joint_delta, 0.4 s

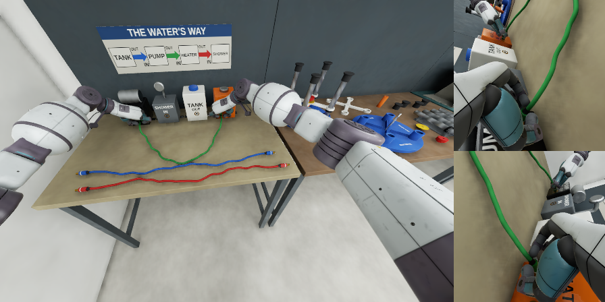R joints 105 12 -76 52 99 -46 -88, 995 95 41, 56 11 -82, -20 98 -1, 10, tips 28 37 134, 27 77 135, 9 56 79. L joints 80 53 -36 66 94 -61 -96, 900 528 40, 54 13 -83, -23 97 1, 9, tips 30 -37 133, 27 -77 134, 9 -56 78. Torso joints 382. Base. Camera 233 5 533, 69 5 -72, 7 -100 0

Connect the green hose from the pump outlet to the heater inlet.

R496516496532489511522491t496507498i501493499m500498514 L482511507526501519513491t494495499i500505500m500501514
